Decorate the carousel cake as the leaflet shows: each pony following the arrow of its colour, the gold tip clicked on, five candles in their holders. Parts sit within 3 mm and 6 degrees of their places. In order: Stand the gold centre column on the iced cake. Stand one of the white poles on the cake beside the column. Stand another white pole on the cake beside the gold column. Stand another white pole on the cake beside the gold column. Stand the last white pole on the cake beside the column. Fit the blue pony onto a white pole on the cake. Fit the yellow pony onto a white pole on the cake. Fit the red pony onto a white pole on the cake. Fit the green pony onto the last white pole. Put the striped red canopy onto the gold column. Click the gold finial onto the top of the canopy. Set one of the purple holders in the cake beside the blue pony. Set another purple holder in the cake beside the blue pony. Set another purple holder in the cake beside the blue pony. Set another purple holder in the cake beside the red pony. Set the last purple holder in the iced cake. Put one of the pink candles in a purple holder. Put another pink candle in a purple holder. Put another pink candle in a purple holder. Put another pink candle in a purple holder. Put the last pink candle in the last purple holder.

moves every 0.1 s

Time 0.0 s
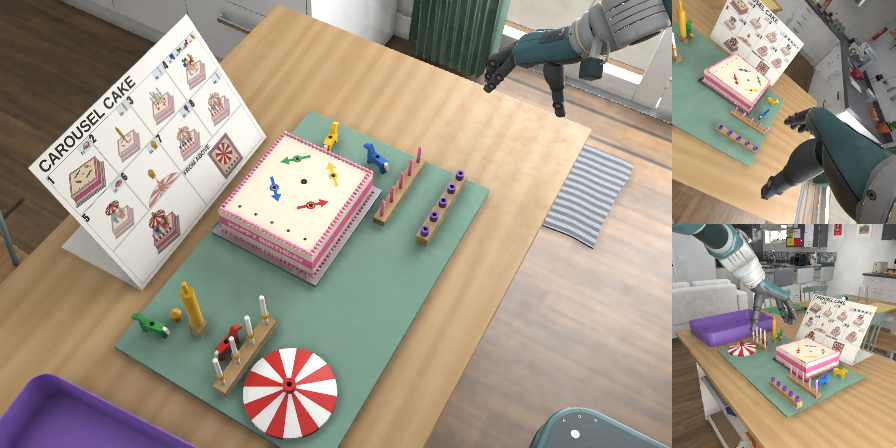C556 R578703454500600500412500548096t515488623i521606624m504606625r487607622l472604602e678633459

R500499498
hold
Ri501500500r500489501l500498501
R501500499i502500500m501500500r500458494l502476507
Rm502500500r502436467l506446496
Rm502500500r503448447l507438468
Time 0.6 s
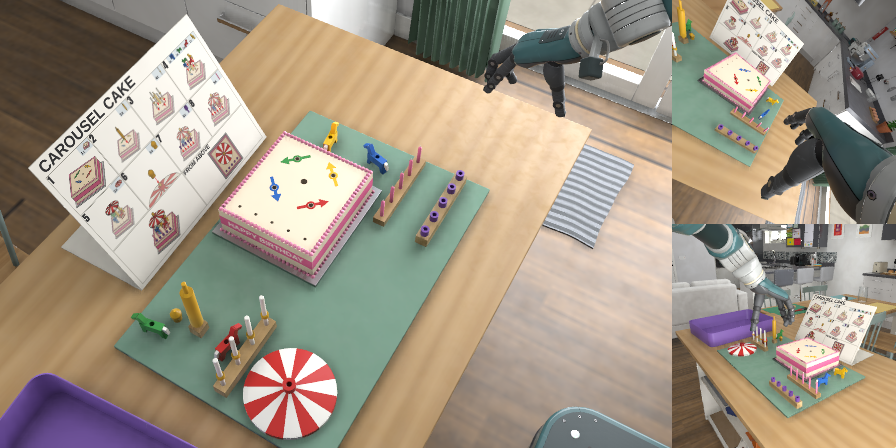C556 R578703454500600500412500548096t515488623i523605624m505606625r488564614l474578609e678633459

Ri501500500r502476456l504462454
Rl502488463
Rl500500484
Rr500501495l501500494
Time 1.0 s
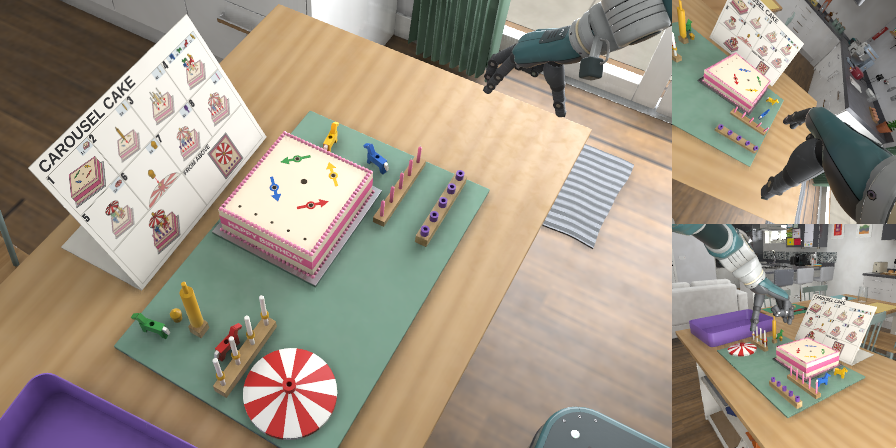C556 R578703454500600500412500548096t515488623i524605624m506606625r490539570l479539562e678633459

R500500498r500500498l501500498
Rr500500498e499498502
Rr500500498e498495502
Rr500500498e498492503
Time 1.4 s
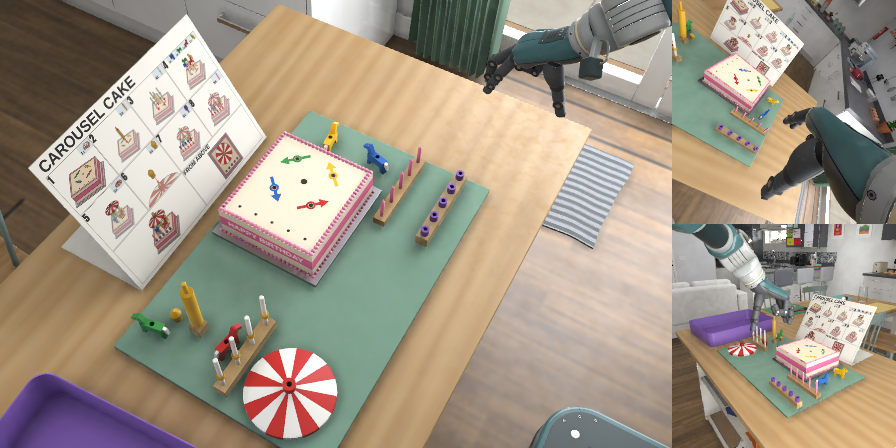C556 R578703454500600500412500548096t515488623i524605624m506606625r490540567l479539560e677632459

R501501499e497490503
Re496487504
Re494486505
Re493485506
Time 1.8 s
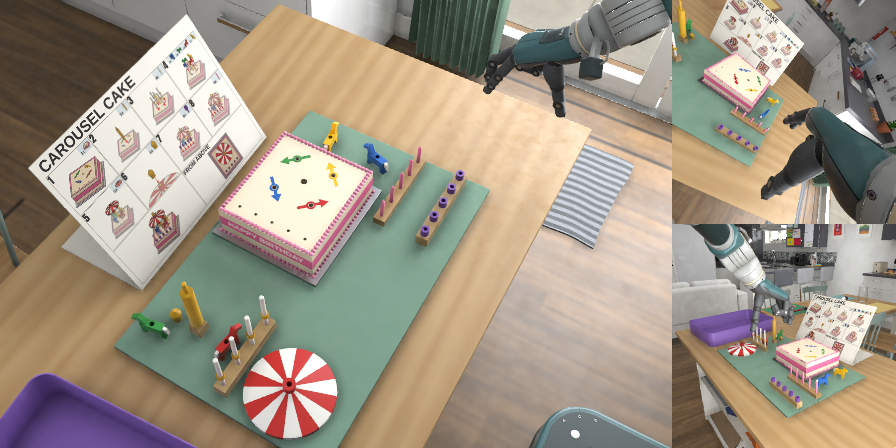C556 R578703454500600500412500548096t515488623i524605624m506606625r490540566l479539560e675626460

Re493484506
Re492484506
Re492485506
R501500497e492486506
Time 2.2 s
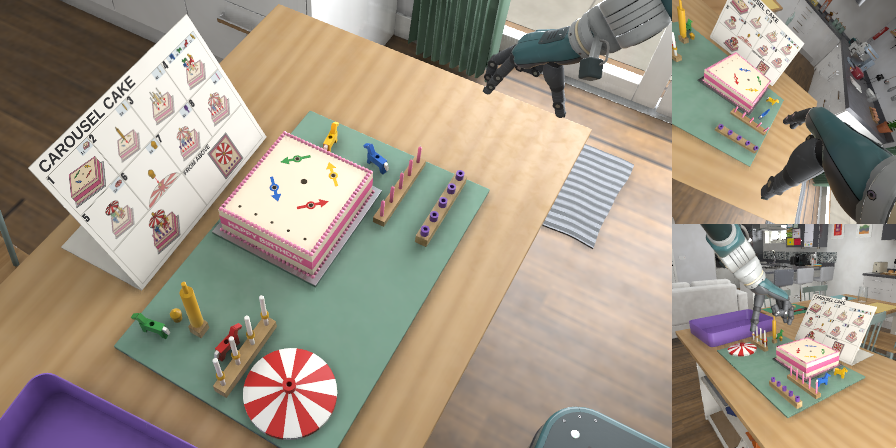C556 R578703454500600500412500548096t515488623i524605624m506606625r490540566l479539560e672619462

Re492488507
Re493489507
Re494492506
Re496494505
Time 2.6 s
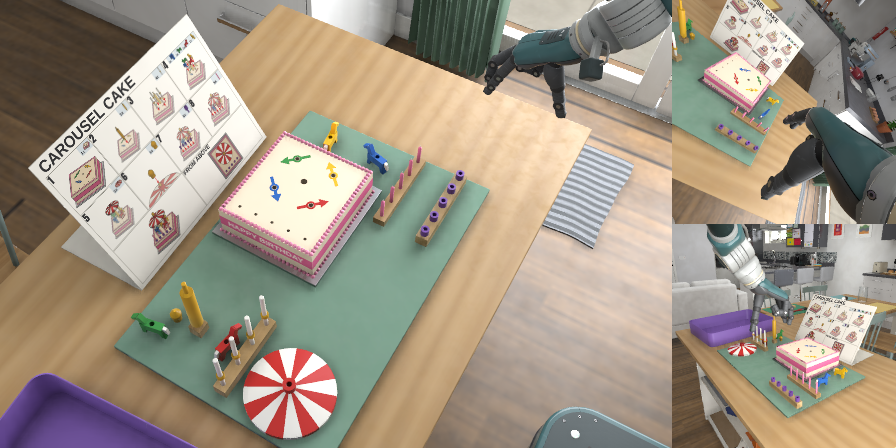C556 R578703454500600500413500548096t515488623i524605624m506606625r490540566l479539560e668614464

R501498498e498496504
Re499497503
hold
hold
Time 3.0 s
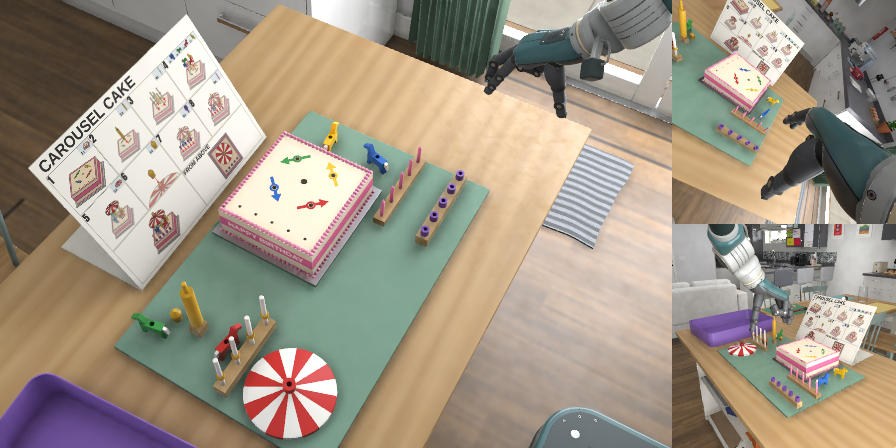C556 R578703454500600500413500548096t515488623i524605624m506606625r490540566l479539560e667613465

R500499499
hold
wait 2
B501501506
B503503517
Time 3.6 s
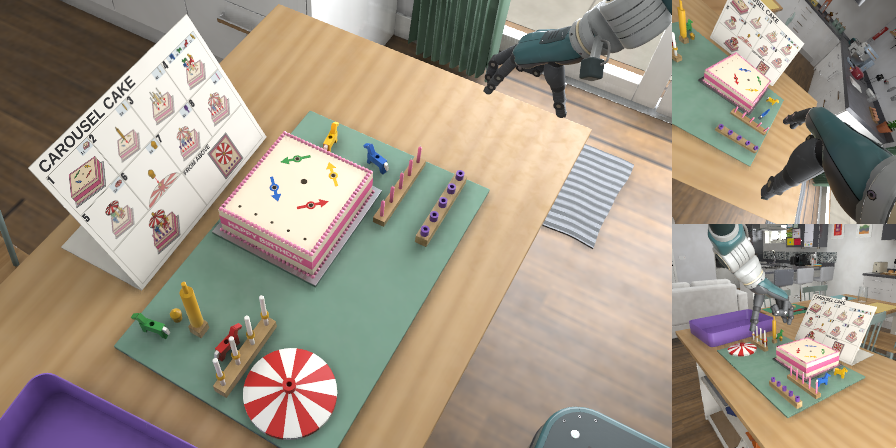C556 R577703454500600500412500548096t515488623i524605624m506606625r490540566l479539560e667613465

B505506532
B507509544
B508512555
B510513563
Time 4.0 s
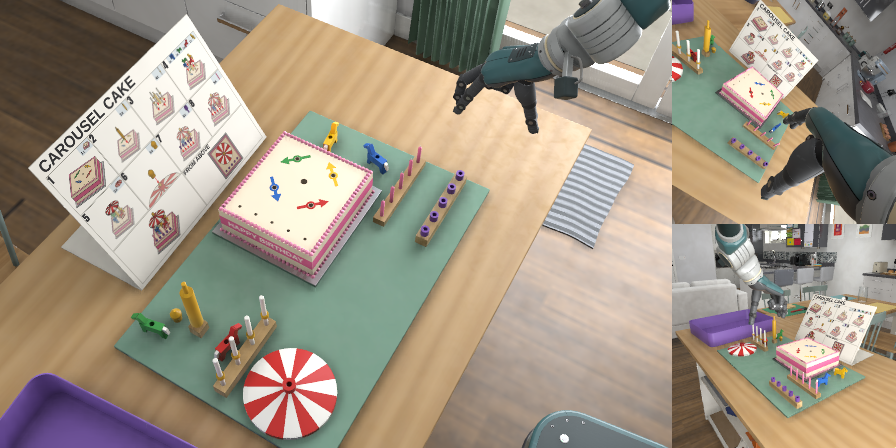C556 R562703442500600500407500538096t515488623i524605624m506606625r490540566l479539560e649613464

B511515571
B512516576
B512517580
B512516581
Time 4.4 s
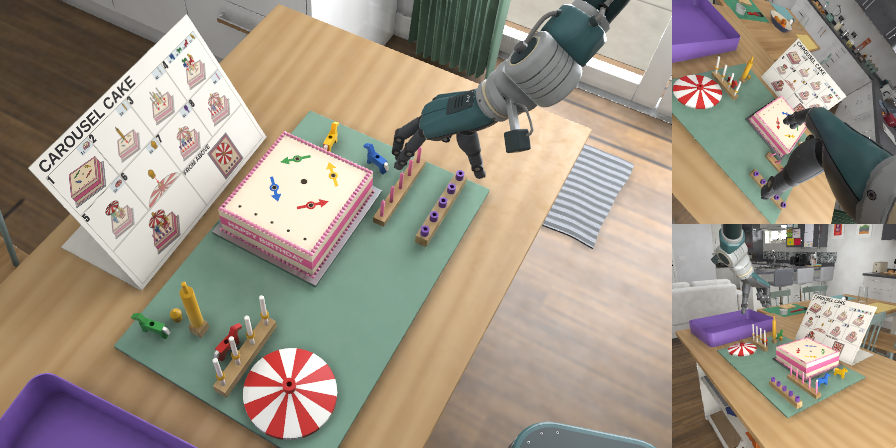C556 R538703415500600500401500517096t515488623i524605624m506606625r490540566l479539560e619613455

B511516580
B511516576
B510515570
B510513562
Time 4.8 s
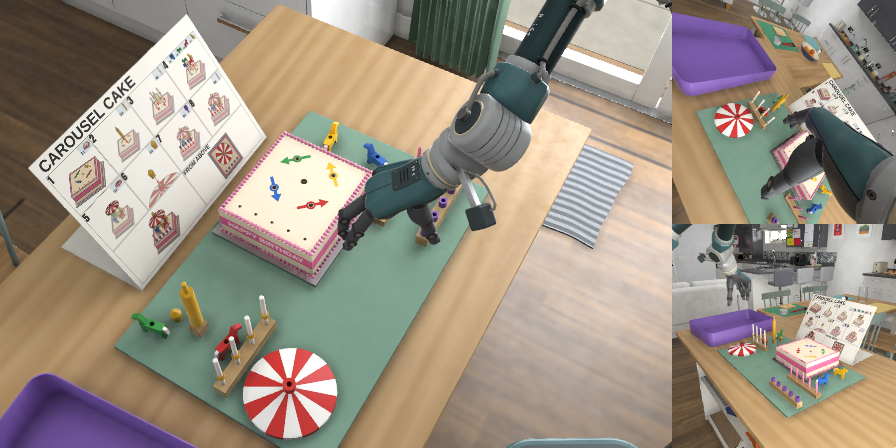C556 R521703383500600500400500495096t515488623i524605624m506606625r490540566l479539560e591613440

B508510553
B507508542
B504506530
B503503516
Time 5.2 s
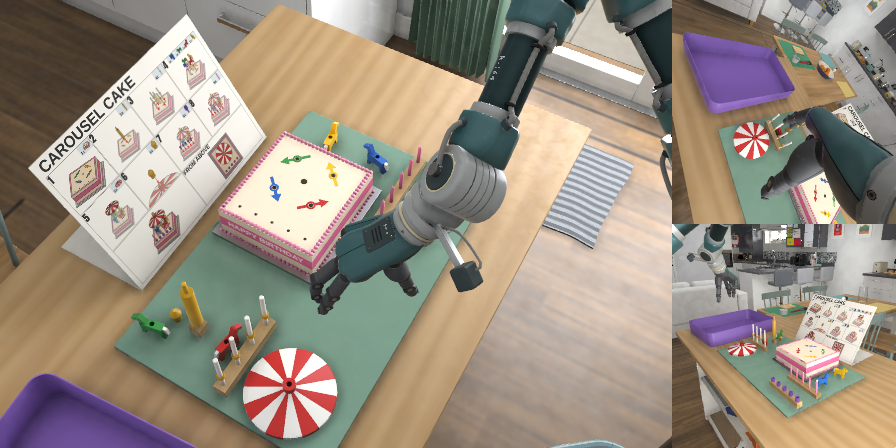C556 R514703363500600500402500482096t515488623i524605624m506606625r490540566l479539560e576613429

hold
hold
hold
R501500498
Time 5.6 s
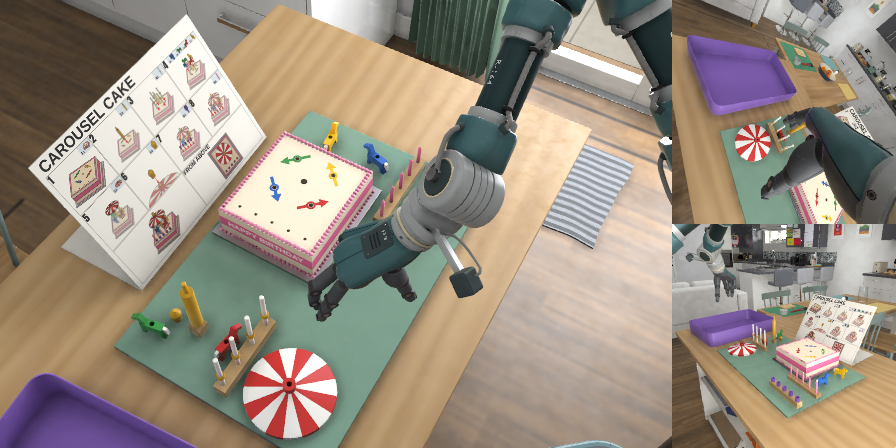C556 R513703363500600500402500481096t515488623i524605624m506606625r490540566l479539560e575613429

hold
hold
hold
hold
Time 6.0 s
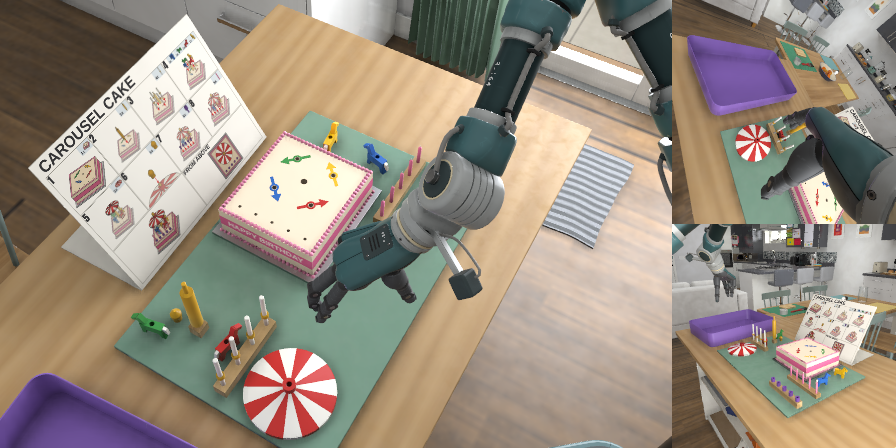C556 R513703362500600500402500481096t515488623i524605624m506606625r490540566l479539560e575613428

hold
R501499500
R498498502500501501500
R495496506499502502500
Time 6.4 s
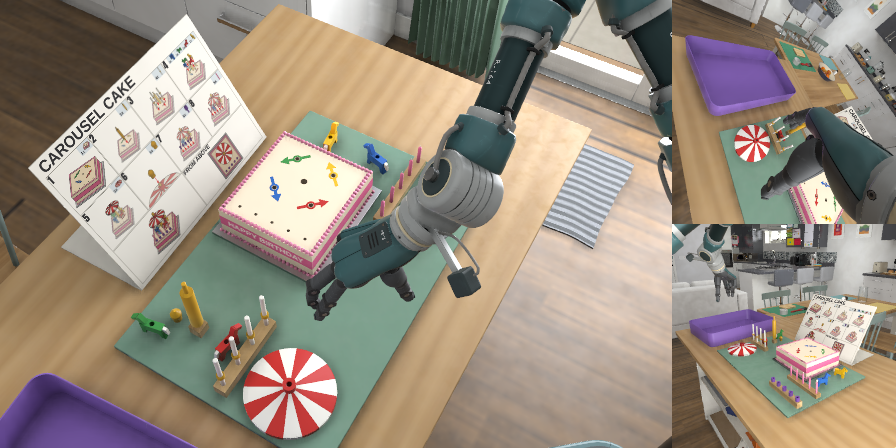C556 R512703363499600499402499482096t515488623i524605624m506606625r490540566l479539560e575613429

R492493510498504503500
R490491515497505504500
R487491519496506504500e511514519
R485490524496508505500e513519523
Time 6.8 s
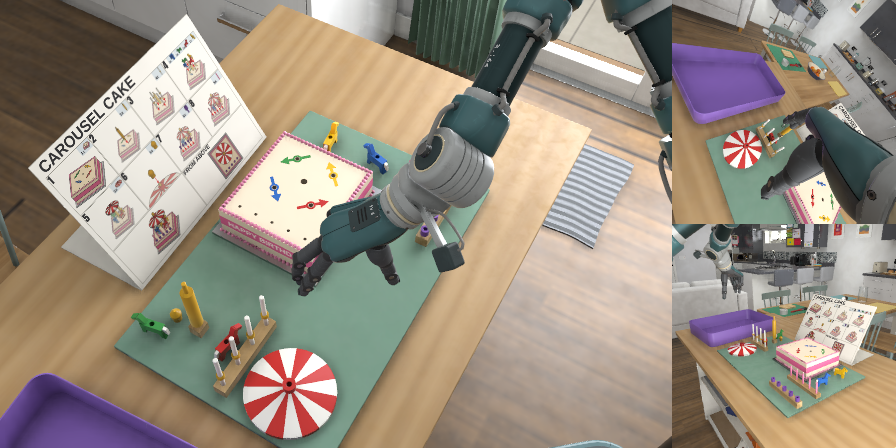C556 R507699370494600494401493490096t515488623i524605624m506606625r490540566l479539560e579616434

R483489528495509505500e515521524
R483489532495510506500e517523525
R483490536494511506500e518528525
R483493540493512506500e519533526
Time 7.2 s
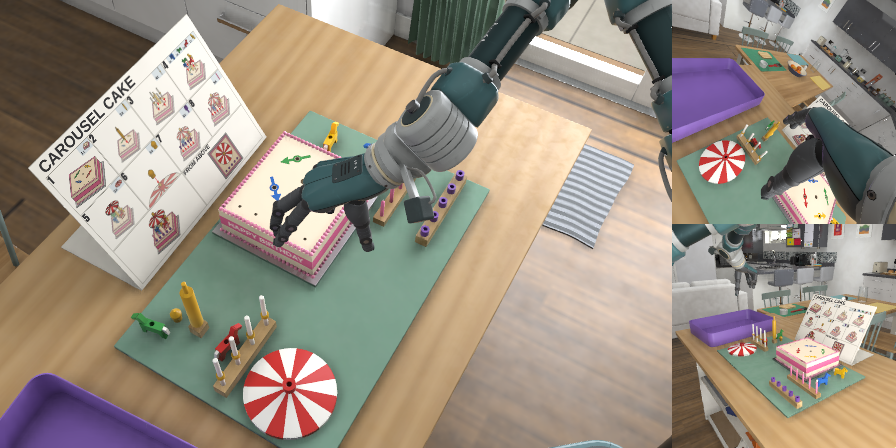C556 R499695384485598488401485506096t515488623i524605624m506606625r490540566l479539560e585626444

R484496543493512506500e520537525
R486500544493513506500e519542523
R488506544492513505500
R489512543491514504500
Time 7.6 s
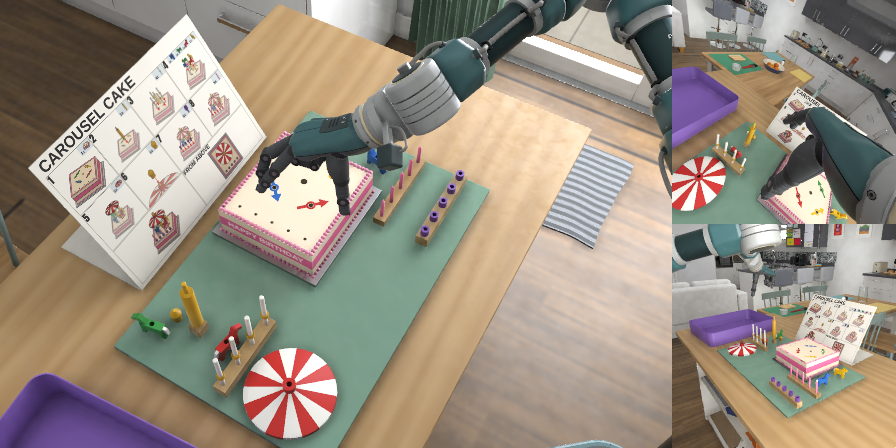C556 R492696402475595480405480525096t515488623i524605624m506606625r490540566l479539560e593642454

R490518541490514504500
R492524537490513503500
R492529532490512501500e510563504
R491533528491512501500e504559497
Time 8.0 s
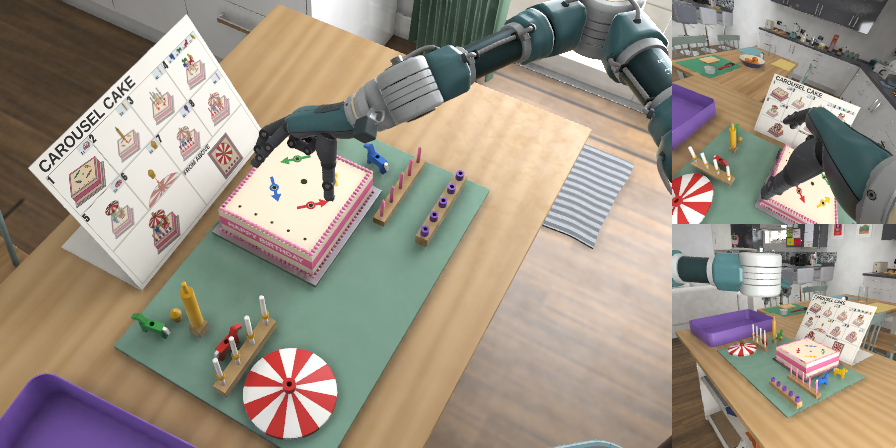C556 R487706417468590471412483545096t515488623i524605624m506606625r490540566l479539560e599667458

R488536525493511500500e501560492
R485538522495510499500e494563485
R479537519498509498500e486559479
R475535514501508497500e477554473
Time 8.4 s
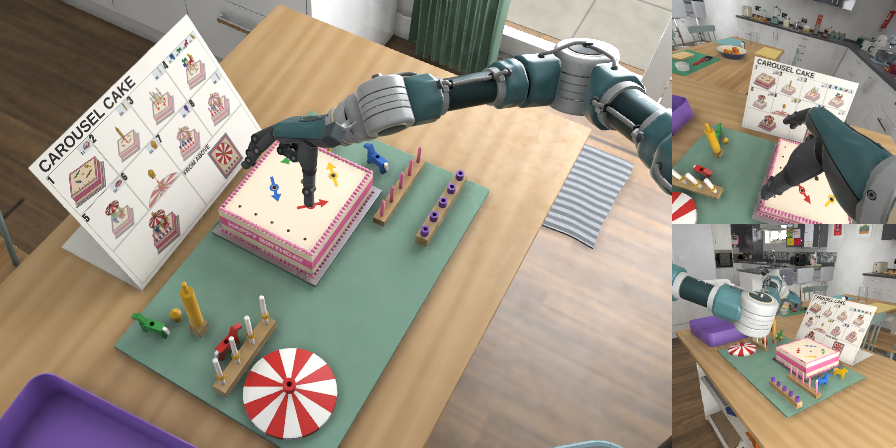C556 R479722426466589470419489557096t515488623i524605624m506606625r490540566l479539560e596691452

R472531507503505496500e470546469
R471526499505503494500e466535467
R471521491506501493500e462526465
R471516484507498493500e461519464
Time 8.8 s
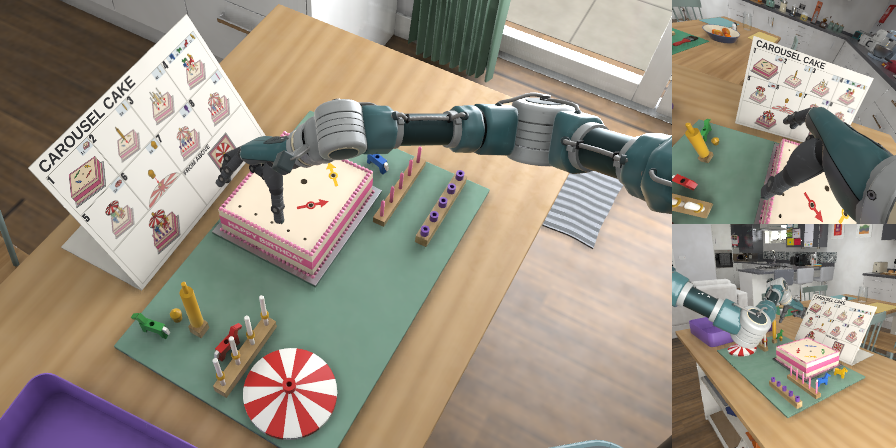C556 R467733425474593476420492559096t515488623i524605624m506606625r490540566l479539560e583707439

R472511477507496493500e460513463
R473506471506495493500e460506463
R474501466506494493500e461500463
R476496464507493493500e463496464
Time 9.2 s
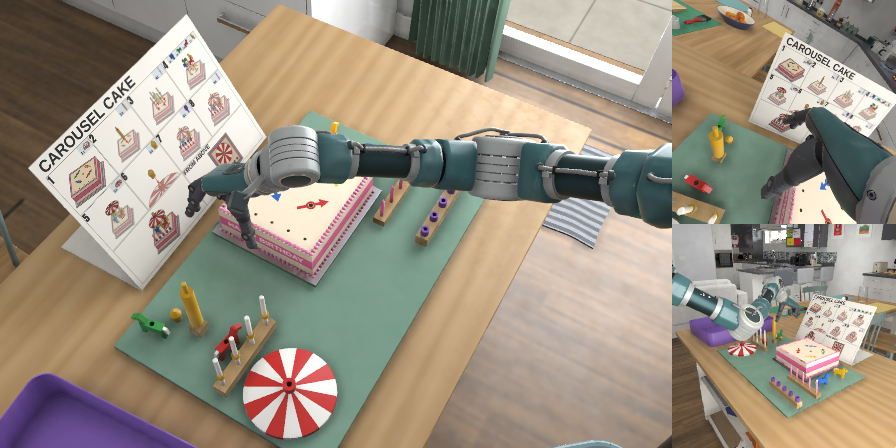C556 R455735412485597483414496551096t515488623i524605624m506606625r490540566l479539560e567710423

R479492463508493494500e465492465
R482489464507493494500e469489467
R484487466507493495500e473487470
R487486469506493496500e476487473
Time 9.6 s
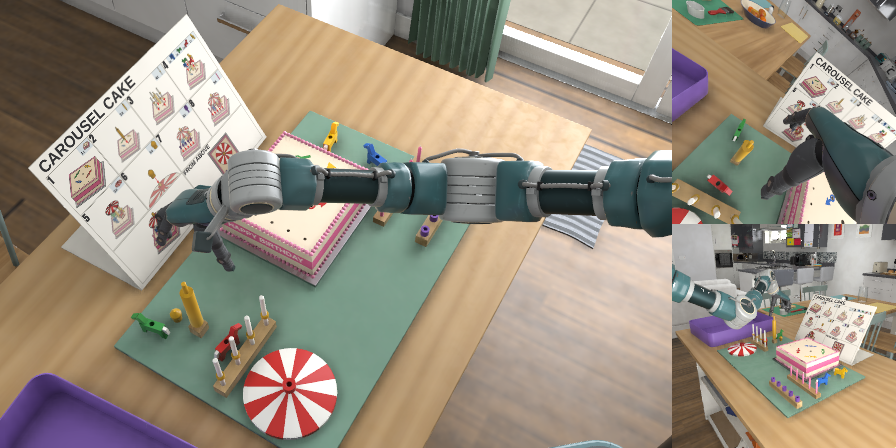C556 R448731398495600492409499542096t515488623i524605624m506606625r490540566l479539560e554706410

R490485473506494497500e480487476
R492486477505495497500e483487479
R494488481504496498500
R496490486504497498500
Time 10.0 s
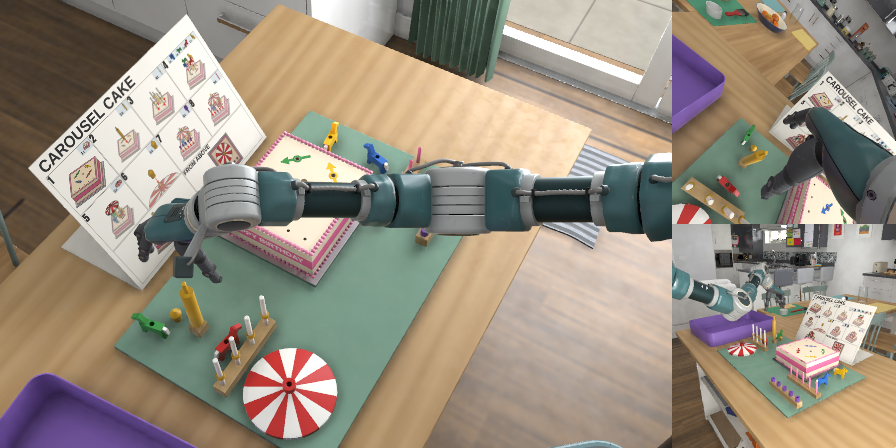C556 R444726390499600498407500536096t515488623i524605624m506606625r490540566l479539560e547701401

R499493490
R500496494501499500500
hold
hold
hold
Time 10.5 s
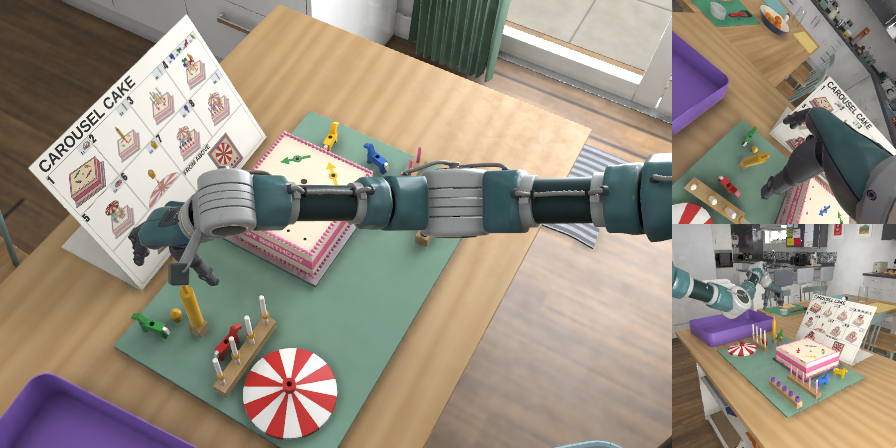C556 R444725388500600500406500534096t515488623i524605624m506606625r490540566l479539560e546700399

R502499499
Rt500502501i500495501m500498500
R502502500t500507501i500489501m500492500
R501506500t500511501i500486501m500488500
R502512500t500512501i500488500m500488500
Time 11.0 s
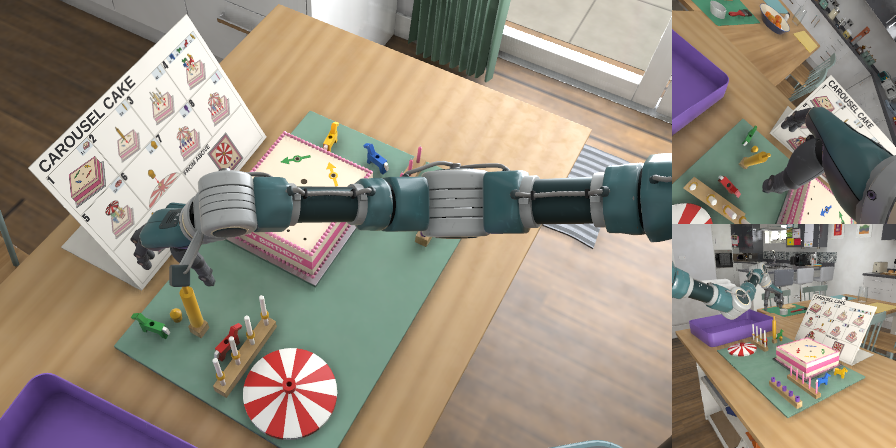C556 R444727388500600500406500534083t515497624i524593626m506597625r490540566l479539560e546700399

R502516499t500512500i500489500m500488500
R502516499t500512500i500489500m500488500
R502513499t500512500i500489500m500488500
R502507498t500512500i500489500m500488500
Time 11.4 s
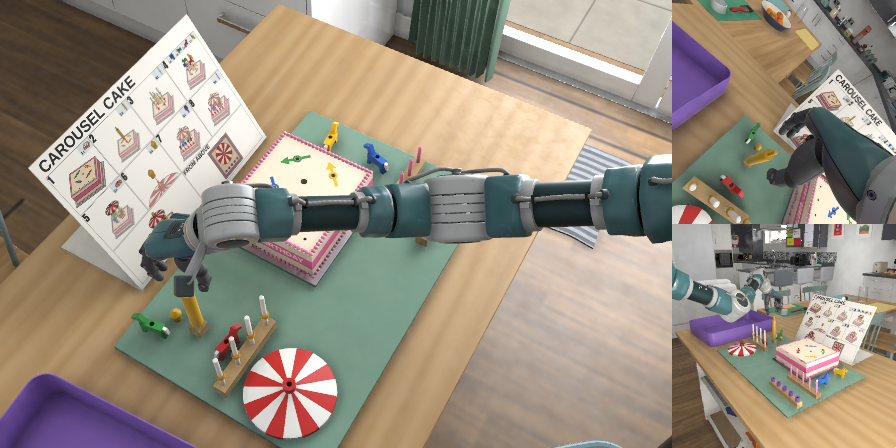C556 R444733388500600500406500534054t515511625i524579626m506582625r490540566l479539560e547703399

Rt500511500i500495500m500490500
Rt500503500i500496500m500495500
Rt500503500m500497500
Rt500501500i500498500l500500499
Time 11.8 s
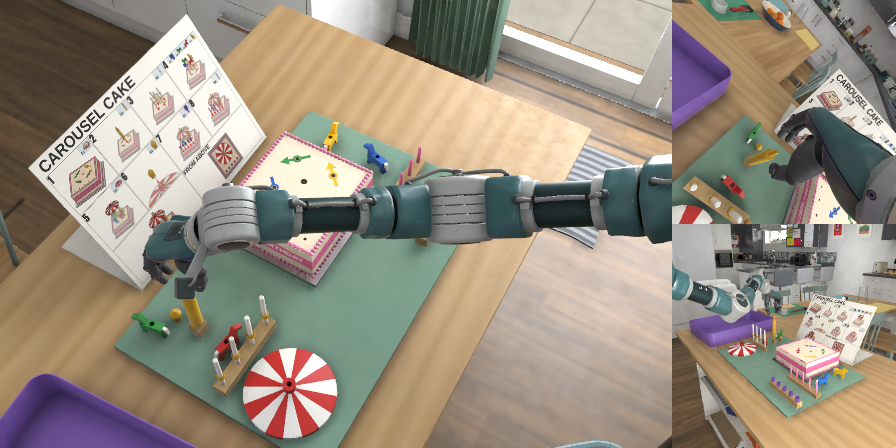C556 R444734388500600500406500534041t515518625i524574626m506574625r490540566l479539560e548703399

Rt500511499i500494499m500494499r500501498l500501498
Rt500501500i500499500m500499500r500501500l500501500
R503498499t499500500i500501500
Rt500497500r500500501l500500501
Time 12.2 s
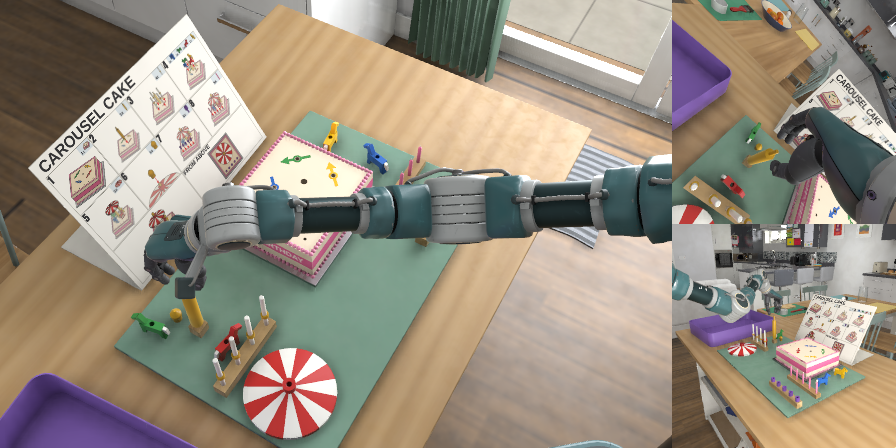C556 R444733388500600500406500534036t515521624i524572625m506573625r490541566l479540560e548703399

hold
hold
R501510501
R500521502
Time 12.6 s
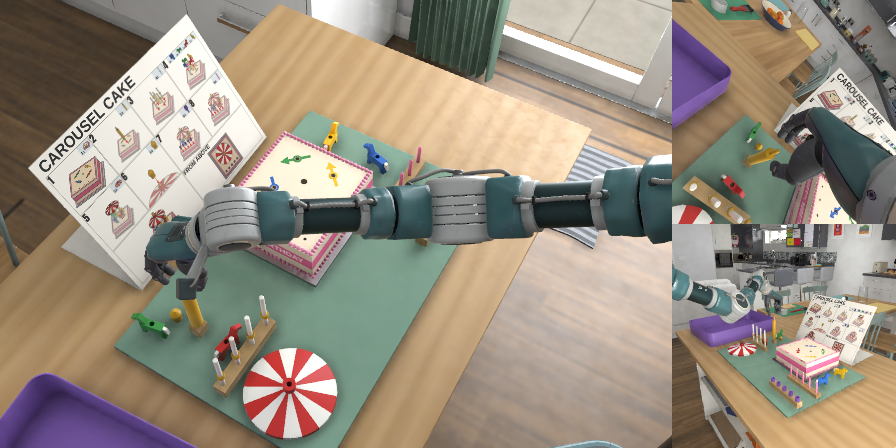C556 R444736389500600500406500534037t515521624i524573625m506573625r490540566l479539560e548704399

R501530502
R501530500
R502526499
R502519499
